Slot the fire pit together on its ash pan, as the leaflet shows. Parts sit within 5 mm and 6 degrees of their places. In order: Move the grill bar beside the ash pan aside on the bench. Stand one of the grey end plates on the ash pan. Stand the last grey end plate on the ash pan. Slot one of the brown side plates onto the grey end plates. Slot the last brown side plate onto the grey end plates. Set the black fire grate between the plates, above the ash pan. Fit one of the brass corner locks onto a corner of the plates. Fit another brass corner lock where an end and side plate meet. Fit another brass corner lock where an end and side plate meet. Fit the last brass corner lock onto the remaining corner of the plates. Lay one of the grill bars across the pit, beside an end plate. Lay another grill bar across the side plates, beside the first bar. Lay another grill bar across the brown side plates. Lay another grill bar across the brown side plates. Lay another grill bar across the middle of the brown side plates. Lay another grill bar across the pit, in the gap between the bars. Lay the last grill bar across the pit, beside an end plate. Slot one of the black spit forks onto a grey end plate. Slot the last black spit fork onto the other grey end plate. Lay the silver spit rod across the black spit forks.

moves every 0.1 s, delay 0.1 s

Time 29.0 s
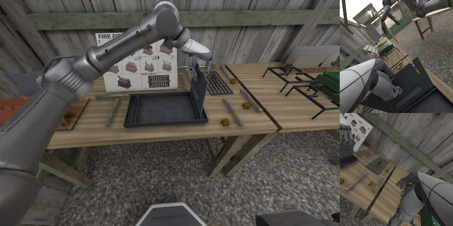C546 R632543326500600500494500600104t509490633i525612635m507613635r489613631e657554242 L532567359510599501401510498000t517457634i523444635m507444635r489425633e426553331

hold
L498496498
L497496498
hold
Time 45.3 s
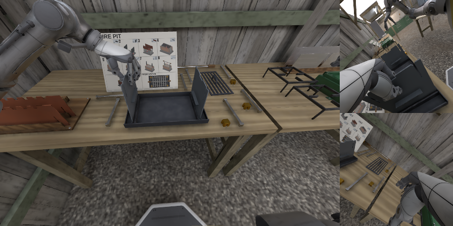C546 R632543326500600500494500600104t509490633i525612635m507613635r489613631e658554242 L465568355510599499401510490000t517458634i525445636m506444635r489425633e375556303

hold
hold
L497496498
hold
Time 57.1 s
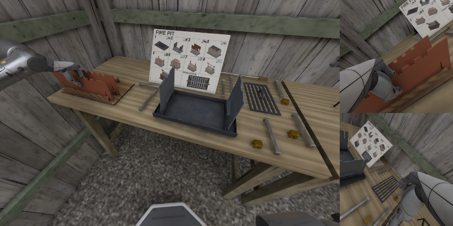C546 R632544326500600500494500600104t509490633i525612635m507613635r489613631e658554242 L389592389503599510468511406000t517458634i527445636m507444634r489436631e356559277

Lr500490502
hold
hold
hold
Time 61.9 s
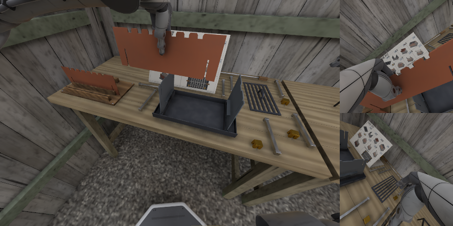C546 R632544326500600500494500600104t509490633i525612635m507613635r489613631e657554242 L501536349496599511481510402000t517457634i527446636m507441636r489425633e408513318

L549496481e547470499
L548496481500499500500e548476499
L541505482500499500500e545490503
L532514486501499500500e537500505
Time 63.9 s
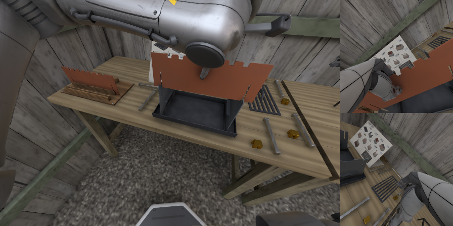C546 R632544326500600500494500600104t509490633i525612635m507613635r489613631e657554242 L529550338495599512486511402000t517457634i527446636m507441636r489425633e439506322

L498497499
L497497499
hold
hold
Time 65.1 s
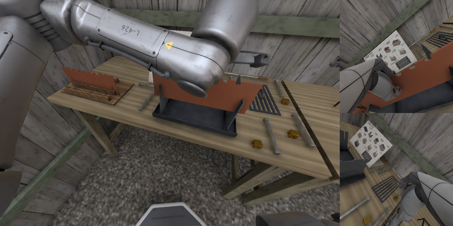C546 R632544326500600500494500600104t509490633i525612635m507613635r489613631e657554242 L528564337495599512486511402000t517457634i527446636m507441636r489425633e439512325

hold
hold
L499503498
L499511498e502507503
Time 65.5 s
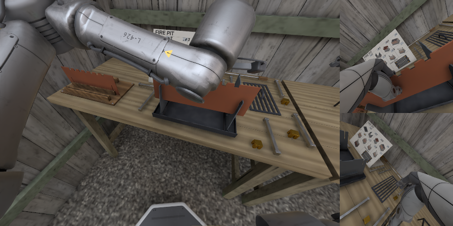C546 R632544326500600500494500600104t509490633i525612635m507613635r489613631e657554242 L528566337495599512486511402000t517457634i527446636m507441636r489425633e439514326

L499518498e503510504
L499521498e503513505
L499519498e503512504
L499513499e502510503
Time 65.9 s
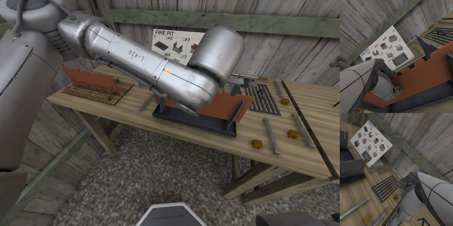C546 R632544326500600500494500600104t509490633i525612635m507613635r489613631e657554242 L528575337495599512486511402000t517457634i527446636m507441636r489425633e440519327

L499505498e501506502
L499499498e501502501
Le501500500
hold
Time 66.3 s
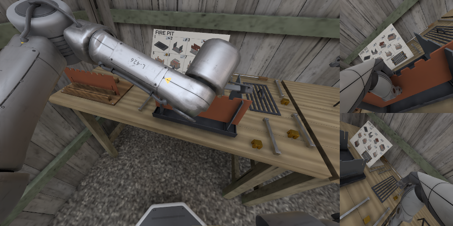C546 R632544326500600500494500600104t509490633i525612635m507613635r489613631e657554242 L528578337495599512486511402000t517457634i527446636m507441636r489425633e440521328

L499501499t504478491i495514494m499507497
Lt501492497i498505498m500502499
Lt500501500i499499500m500499500
R499499499 Li499499500r500499500
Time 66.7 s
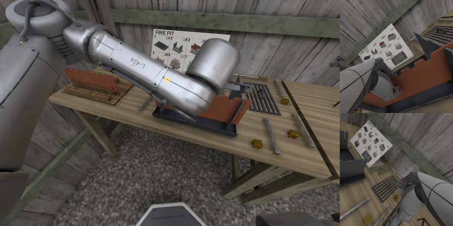C546 R632543326500600500494500600104t509490633i525612635m507613635r489613631e657554242 L528578338495599512486511402000t517458634i528446636m507441636r489425633e440521328

Li499499500m500499500r500498500
Lt500500499i500499500m500499500r500498500
Lt500502500i500496500m500497500r500496500
Lt499507500i501489501m500494500r500495499
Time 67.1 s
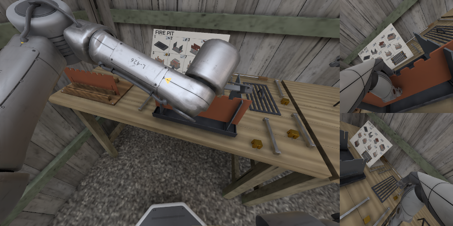C546 R632544326500600500494500600104t509490633i525612635m507613635r489613631e657554242 L528578338495599512486511402002t517460634i528443636m507439636r489423633e440521328

Lt498510500i500488499m500492499r500494499
Lt498511501i499487500m500491500r500493499
Lt499508500i498492499m499492499
Lt499504500i498495500m499495500r500498499
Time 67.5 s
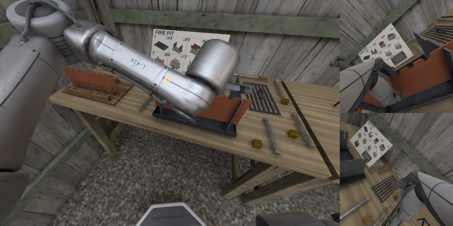C546 R632543326500600500494500600104t509490633i525612635m507613635r489613631e657554242 L528578338495599512486511402025t515471634i527429636m507429636r489415632e440521328

Lt500501500i498498500r500501499
Lr500503500
Lr500503500
Lr500503500
L499498499r500503500
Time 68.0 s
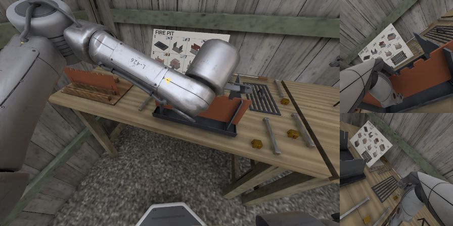C546 R632543326500600500494500600104t509490633i525612635m507613635r489613631e657554242 L528578338495599512486511402030t515473634i525426636m506426635r489417631e440521328

Lr500503500
L499496499r500503500
L499487499r500503500
L499475498r500503500
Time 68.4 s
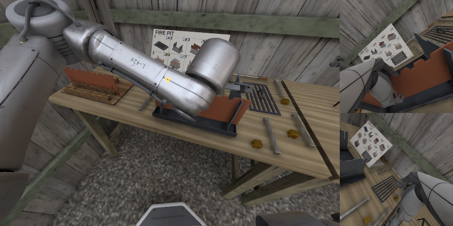C546 R632543326500600500494500600104t509490633i525612635m507613635r489613631e657554242 L528577338495599512486511402030t515473634i525426636m506426635r489420631e440521328

L499462498
L499452499r500502500
L497446500r500503500e495469487
L493445502e491469485
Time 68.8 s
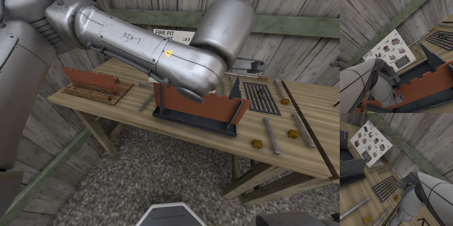C546 R632543326500600500494500600104t509490633i525612635m507613635r489613631e657554242 L528563337495599512486511402030t515473634i525426636m506426635r489423631e439513325

L480452507500501500500
L466464514
L455482520500502499500
L450497522500502499500
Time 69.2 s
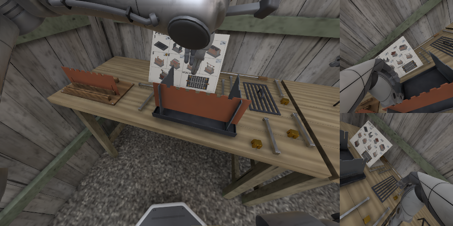C546 R632544326500600500494500600104t509490633i525612635m507613635r489613631e657554243 L520543341495599512485511402030t515473634i525426636m506426635r489426631e429503320

L449505522500502499500
L450508522500502500500
L450508522500502500500
L449508522500502499500
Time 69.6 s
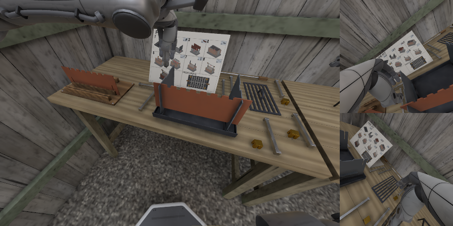C546 R632543326500600500494500600104t509490633i525612635m507613635r489613631e658554242 L500544351497599512482511402030t515473634i525426636m506426635r489426631e407511317

L448509522500502499500e456518480
L448509522500502500500
L449508522500502500500
L449508522500502499500
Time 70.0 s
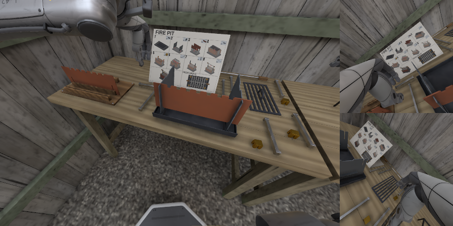C546 R632543326500600500494500600104t509490633i525612635m507613635r489613631e658554242 L478548362498599511479511403030t515473634i525426636m506426635r489426631e388519308

L449509523500502499500
L449509523
L449508522501502499500e477511478
L449508522e479508478
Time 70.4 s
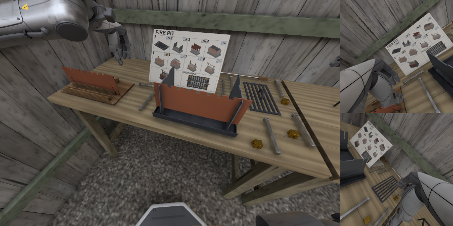C546 R632543326500600500494500600104t509490633i525612635m507613635r489613631e658554242 L457552372500599511476510403030t515473634i525426636m506426635r489426631e375526299

L448508522500502500500
L449509522500502500500
L449508523500502499500
L449508522
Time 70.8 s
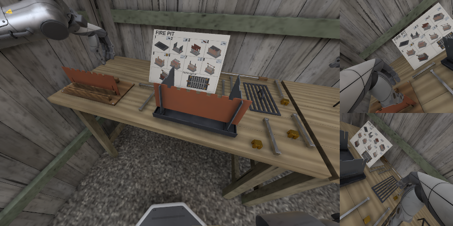C546 R632544326500600500494500600104t509490633i525612635m507613635r489613631e658554242 L435556382501599511473510404030t515473634i525426636m506426635r489426631e367530290

L448508522500501500500
L449509522500502500500
L450508523501502499500
L451510522501502499500e501506503
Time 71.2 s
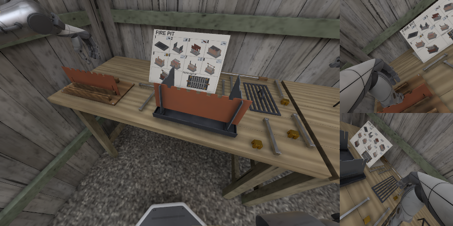C546 R632544326500600500494500600104t509490633i525612635m507613635r489613631e658554242 L414560393502600510470510405030t515473634i525426636m506426635r489426631e364533288

L456516519
L465523515500501500500
L480526508
L492523503501500501500
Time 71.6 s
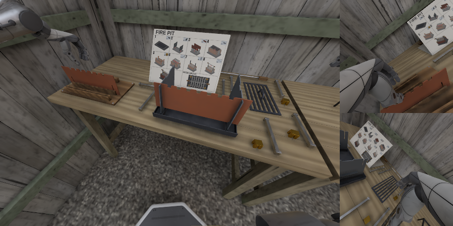C546 R632543326500600500494500600104t509490633i525612635m507613635r489613631e658554242 L396567401504599509468510406030t515473634i525426636m506426635r489426631e364537289

L498513499501500501500
hold
hold
hold
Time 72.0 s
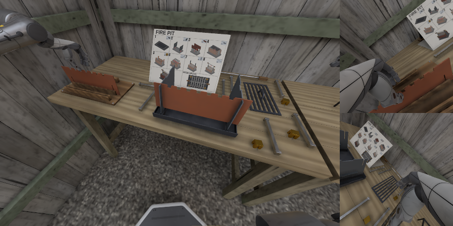C546 R632543326500600500494500600104t509490633i525612635m507613635r489613631e658554242 L393573402503599510468511406030t515473634i525426636m506426635r489426631e364540289

hold
hold
L500499499
L501499499
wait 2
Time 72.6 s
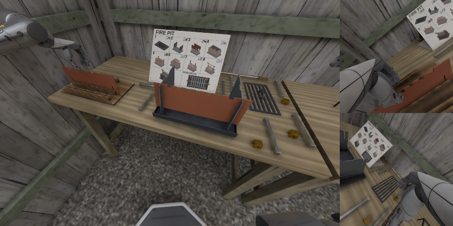C546 R632543326500600500494500600104t509490633i525612635m507613635r489613631e658554242 L394573402503599510468511406030t515473634i525426636m506426635r489426631e364540289

hold
L499511499t501497500i500504500m500503500r500503500
L499523499t501495500i500505500m500505500r500505500
L499531499t501495500i500506500m500505500
L500532499t501496500i500506500m500505500r500505500
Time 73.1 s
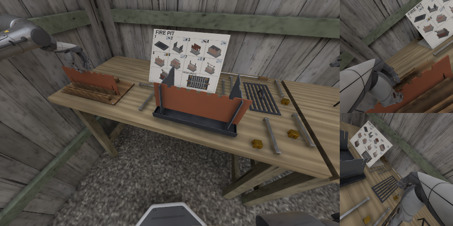C546 R632543326500600500494500600104t509490633i525612635m507613635r489613631e658554242 L393578402503599510468510406025t515470634i525429636m506429635r489429631e363542289

L500528499t501496500i500506500m500505500r500505500e499511500
L500522499t501496500i500506500m500505500r500505500e500507501
L500512499t501496500i500506500m500505500r500505500
Lt501496500i500506500m500505500r500505500
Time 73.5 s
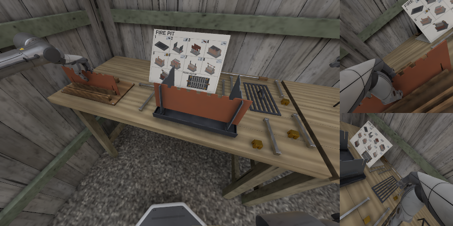C546 R632544326500600500494500600104t509490633i525612635m507613635r489613631e658554242 L394591402503599510468511406013t516465634i525437636m506435635r489435631e363546288

Lt501496500i500506500m500505500r500505500
Lt501496500i500505499m500505500r500505500
Lt501496500i500502499m500505500r500505500
Lt500496499i499504499m500501499r499505500
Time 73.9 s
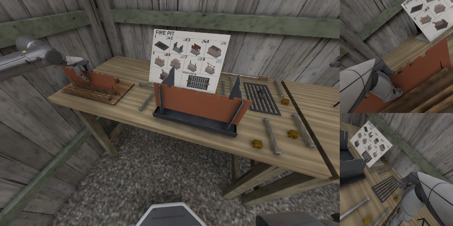C546 R632544326500600500494500600104t509490633i525612635m507613635r489613631e658554242 L394592403503599510468511406002t517460634i525443636m506441636r489441631e362547288

Lt501485494i497510496m500503497r499506500
Lt503474488i496516493m500506496r500505498
Lt503471486i496517492m500507497r501507497
Lt503471486r501507497
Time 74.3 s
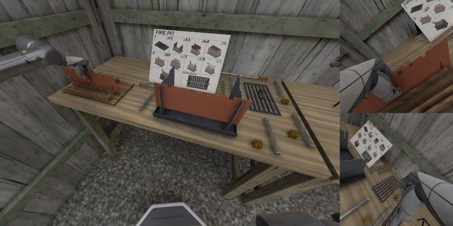C546 R632544326500600500494500600104t509490633i525612635m507613635r489613631e658554242 L394592403503599510468511406000t517459634i524445635m506444634r488444632e362547288

Lt503472487r500506497
Lt503471487
Lm499504498r500494500
Lr501494500
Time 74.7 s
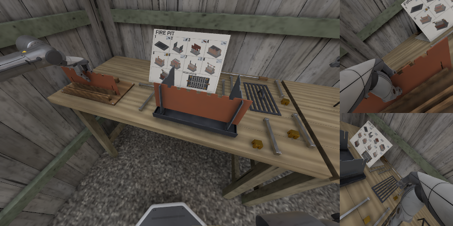C546 R632543326500600500494500600104t509490633i525612635m507613635r489613631e658554242 L394592403503599510468511406000t517459634i530446635m507445634r488445632e362547288

Lr502494500
Lm500505497r501494500
Lr500492501
Lr499491501
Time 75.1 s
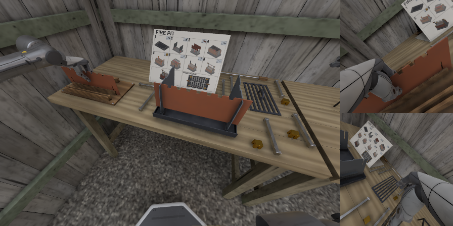C546 R632543326500600500494500600104t509490633i525612635m507613635r489613631e658554242 L394592403503599510468511406000t517458634i530446635m506444634r490437632e362547288

Lr499491501
hold
hold
hold
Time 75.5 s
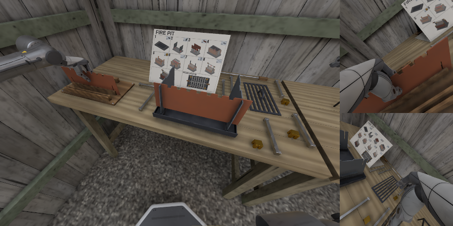C546 R632543326500600500494500600104t509490633i525612635m507613635r489613631e658554242 L394592403503599510468511406000t517458634i530446635m506444634r489426633e362547288

L500488498
L500478498
L500470499
L501471497
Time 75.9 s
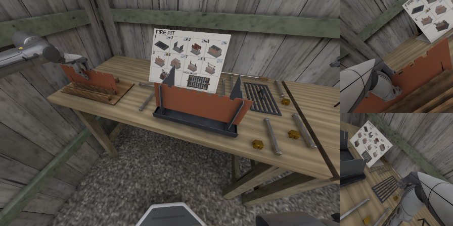C546 R632543326500600499494501600104t509490633i525612635m507613635r489613631e658554241 L394587402503599510468510406000t517458634i530445635m506444634r489426633e363545287

L501481498
L500488499
hold
Lr500499500
